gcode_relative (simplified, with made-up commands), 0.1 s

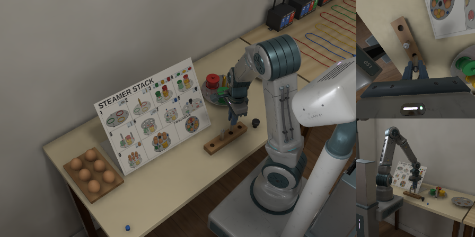R 354 -134 100, 0 0 -100, 89 -45 0, 15. Base. Camera -162 700 1187, 46 -48 -75, -72 -70 0

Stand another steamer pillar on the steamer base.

G91 G1 X13.0 Y-13.4 Z11.3 A0.0 B0.0 C0.0 S0.0
